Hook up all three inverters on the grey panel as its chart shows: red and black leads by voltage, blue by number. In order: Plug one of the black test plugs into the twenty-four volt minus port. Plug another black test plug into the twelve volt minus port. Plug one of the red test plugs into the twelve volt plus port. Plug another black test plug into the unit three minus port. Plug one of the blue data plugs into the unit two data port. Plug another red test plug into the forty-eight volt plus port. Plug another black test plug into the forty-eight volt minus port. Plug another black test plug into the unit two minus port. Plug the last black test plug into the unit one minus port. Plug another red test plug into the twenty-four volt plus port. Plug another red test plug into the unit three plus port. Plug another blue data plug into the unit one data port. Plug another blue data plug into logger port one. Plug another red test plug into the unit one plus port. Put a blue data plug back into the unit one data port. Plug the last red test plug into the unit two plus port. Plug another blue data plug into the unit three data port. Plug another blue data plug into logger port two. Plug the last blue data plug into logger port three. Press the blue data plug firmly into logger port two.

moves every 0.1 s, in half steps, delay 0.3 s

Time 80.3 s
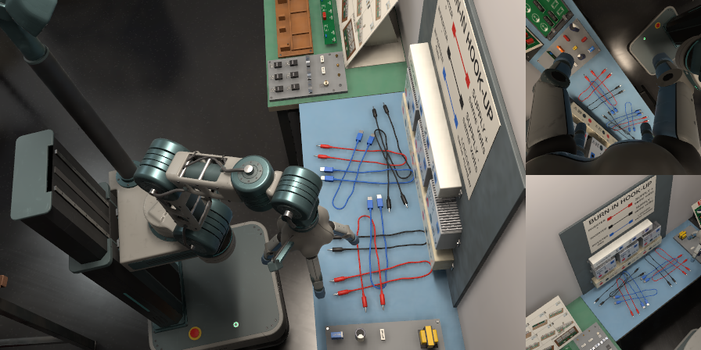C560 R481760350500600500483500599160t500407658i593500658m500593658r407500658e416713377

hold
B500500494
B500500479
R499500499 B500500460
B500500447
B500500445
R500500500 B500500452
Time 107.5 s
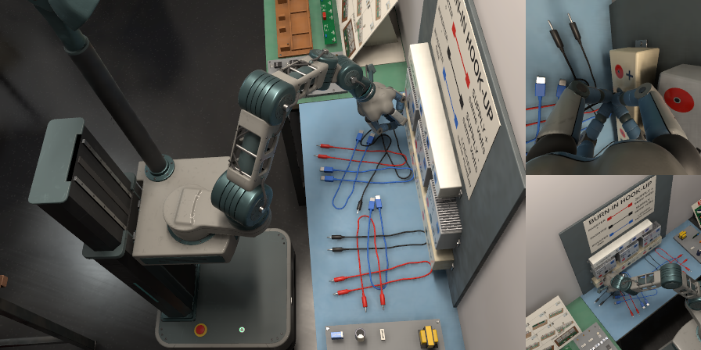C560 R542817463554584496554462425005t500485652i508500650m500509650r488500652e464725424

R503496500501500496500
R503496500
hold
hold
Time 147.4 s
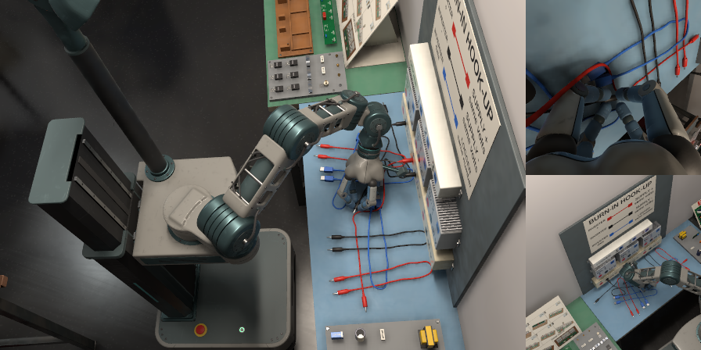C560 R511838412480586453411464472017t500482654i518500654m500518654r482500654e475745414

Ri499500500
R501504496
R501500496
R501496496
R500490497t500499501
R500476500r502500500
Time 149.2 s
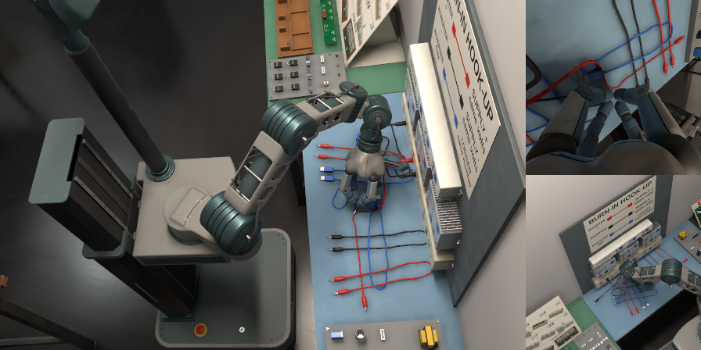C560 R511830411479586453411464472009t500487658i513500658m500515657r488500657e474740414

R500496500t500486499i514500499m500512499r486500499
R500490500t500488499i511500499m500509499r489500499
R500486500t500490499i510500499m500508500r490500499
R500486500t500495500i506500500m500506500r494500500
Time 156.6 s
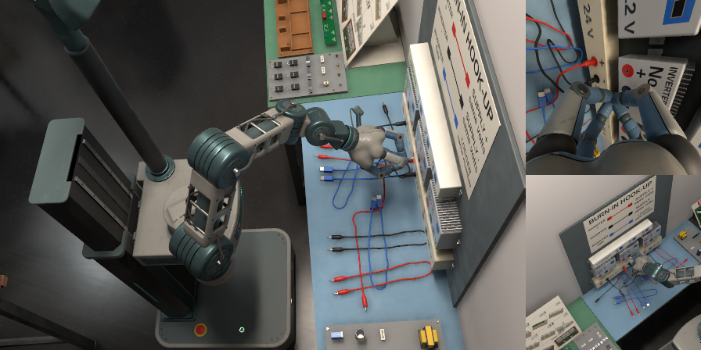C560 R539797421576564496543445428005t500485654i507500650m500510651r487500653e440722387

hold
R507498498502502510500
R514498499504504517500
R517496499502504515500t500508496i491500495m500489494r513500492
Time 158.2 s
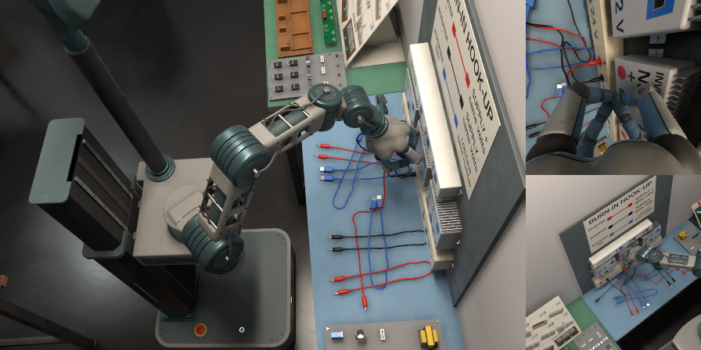C560 R543794421550587497557465426006t500485654i508500650m500510651r487500653e451723387

R506502500m500472477
R506500503500500494500
R506498503500500492500e492508500
R506498503499502489500
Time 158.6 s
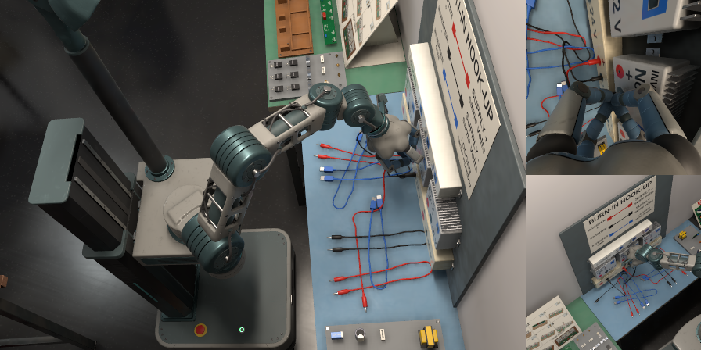C560 R543794420550587497557465426005t500485654i507500650m500510651r488500653e451723387

R504498501499502489500
R503498500499500489500
R503496500501500490500
R503496500501500493500
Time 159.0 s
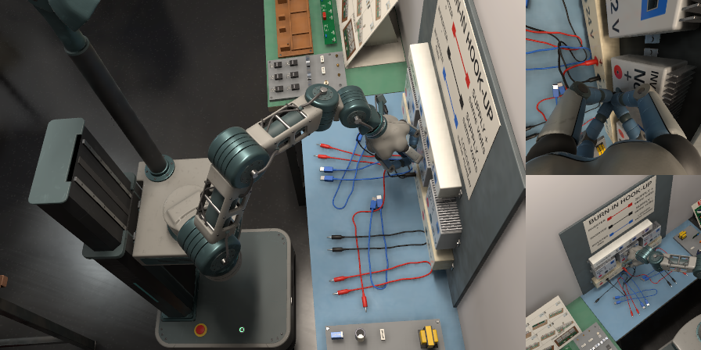C560 R544794420555584496554461426006t500485654i507500650m500510651r488500653e450724387

R504498501
hold
hold
hold
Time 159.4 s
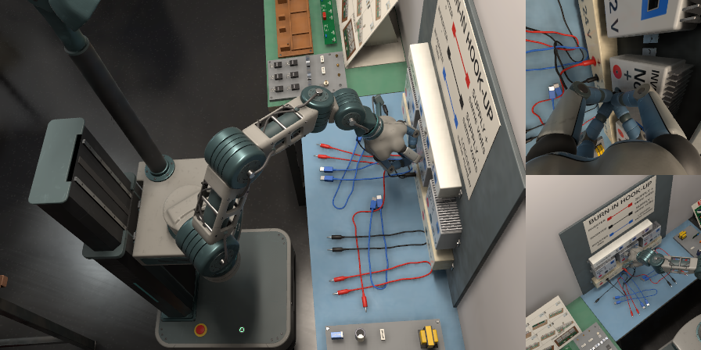C560 R544794420558581496553459426005t500485654i507500650m500510651r488500653e448723387

hold
R506498500
hold
R507498501
R509496502t500521486i475500480m500472478r530500476
Rt500515491i483500488m500480486r522500484
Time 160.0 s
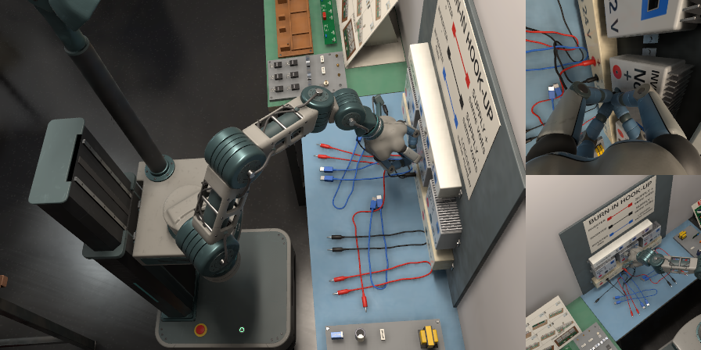C560 R544794420558581496553459426005t500486653i507500650m500510651r489500652e449723387

R507498501t500502499i501500501m500498499r504500498
R503500500t500492504i515500507m500512506r490500505
R500502500501500493500t500490505i516500507m500513506r487500506
R489508501500496473500t500489504i516500506r487500505
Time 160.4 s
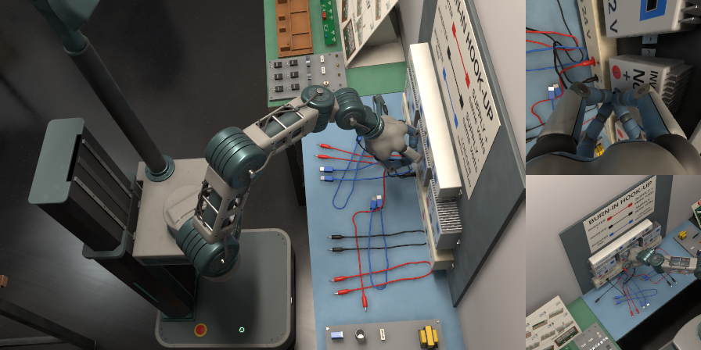C560 R544794420558582496553459426005t500486653i507500650m500510651r489500652e449723387

R479514500501494452500t500492503i514500505m500507503r491500503
R470520497500492432500t500498500i513500504m500506502r497500501
R464526497499492421500t500502500i506500502m500502501e466522540
R465526500496492421500t500503499i499500500r501500500e499546578
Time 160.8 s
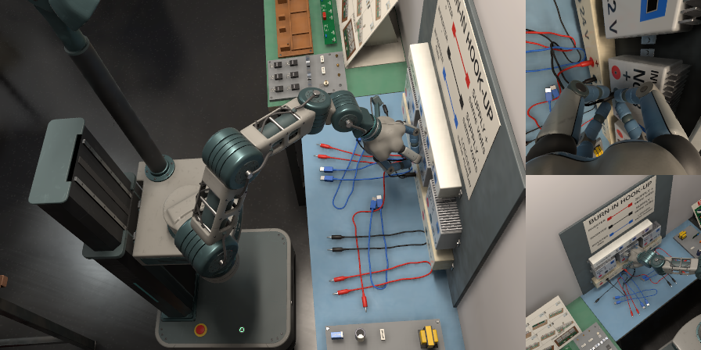C560 R543795420568573497548453426026t500475658i519500656m500521657r477500657e443722386

R473520505497492432500i496500499e522568598
R485510508498494458500e519560574
R495504506t500506499i493500499m500494499r506500499e510532536
R500500500500500494500t500505500
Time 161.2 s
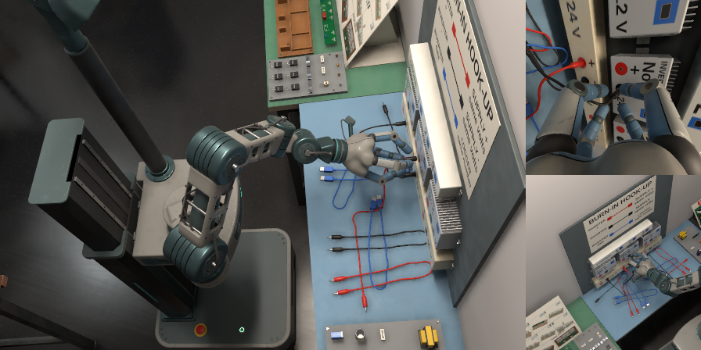C560 R538798420595530501522433429029t500476658i527500659m500524658r476500658e440730398

R503500500t500505500i494500500m500494500r506500500
R504500498t500504500i495500500m500495500r505500500
Rt500505500i495500500m500495500r505500500
R503500500t500505500i495500500m500495500r505500500
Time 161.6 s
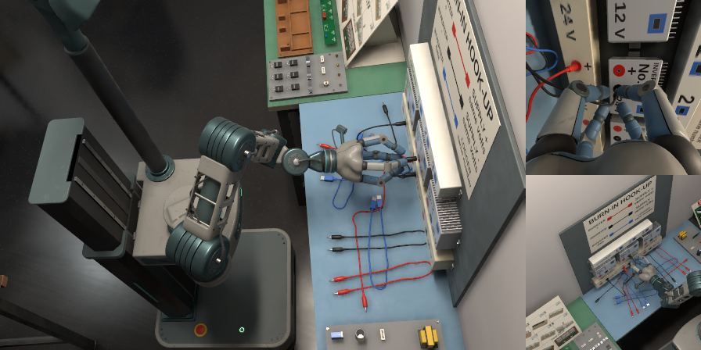C560 R537799421598517503514431429021t500480657i521500658m500520657r480500657e442734403

Rt500505500i495500500m500495500r505500500
R501498499t500505500i495500500m500495500r505500500
R501498499t500505500i495500500m500495500r505500500
R503498500t500506500i494500500m500494500r506500500
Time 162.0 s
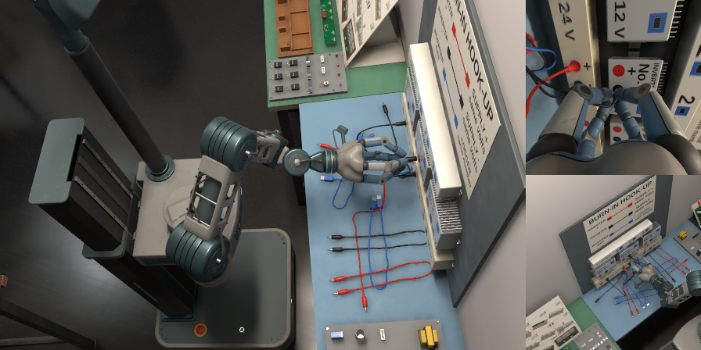C560 R537798421598517503514431429009t500486658i515500658m500514658r486500658e442734403

Rt500505499i494500499m500498499r507500499
R510498501t500503498i497500498m500496498r503500498
R517498499t500515491i479500487m500478487r521500487
R523500499t500526483i464500473m500463473r537500472
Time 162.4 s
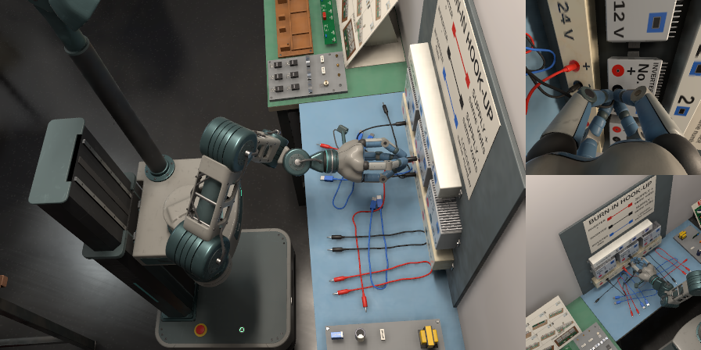C560 R538798421598517503514430429002t500490659i511500659m500511659r489500659e442734402

R523500499t500533475i455500460m500454459r546500459
R524500500
R518502501
hold
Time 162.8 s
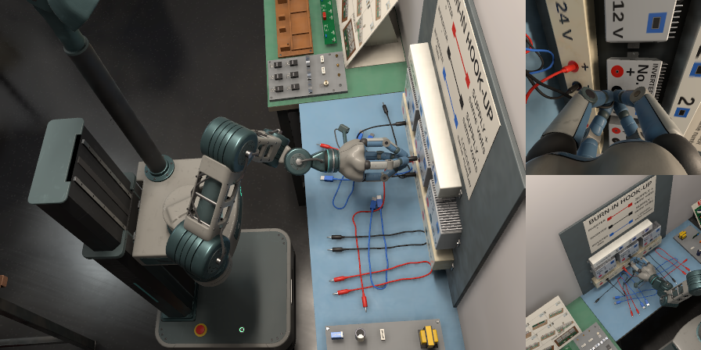C560 R539798421598517503514430429000t500491658i510500658m500510658r491500658e444734402

R518502501
hold
hold
R511502499
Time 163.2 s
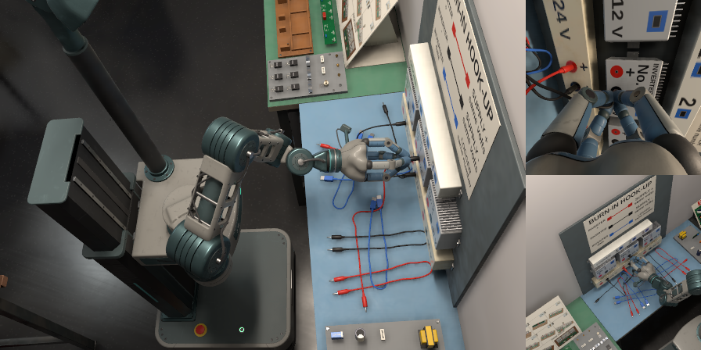C560 R540798421599517503514430430000t500491658i509500657m500510658r491500658e444734402

R504500501t500532476i456500461m500455460r544500460
R501500501t500522484i467500474m500466473r533500473
R500500500t500502495i492500492m500491491r508500491
R497500500t500488499i511500499m500511499r489500499
R492496500500500503500t500494500i505500500m500505500r494500500
R482488499499500516500t500483502i517500501m500517501r482500501
